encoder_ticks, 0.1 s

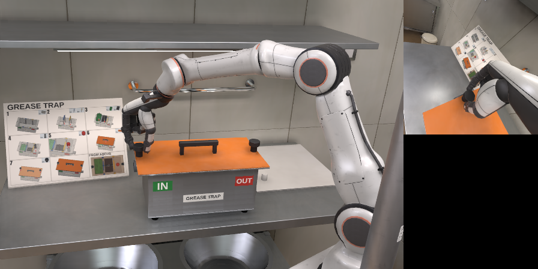R joints -18 20 87 -10 42 -11, 719 235 223, 0 1 -100, 95 30 0, 16, tips 15 40 177, 27 91 178, 9 63 98, -14 59 88, -31 57 79. Torso joints 518. Base. Camera -352 786 761, 74 -55 -38, -58 -81 5
1846,2278,3035,1930,2522,1925,16,15,40,177,27,91,178,9,63,98,-14,59,88,-31,57,79,518,0,0,2048

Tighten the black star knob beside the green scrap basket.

1846,2278,3034,1927,2525,1926,3,22,40,177,22,92,178,9,63,97,-14,59,87,-31,58,79,518,0,0,2048
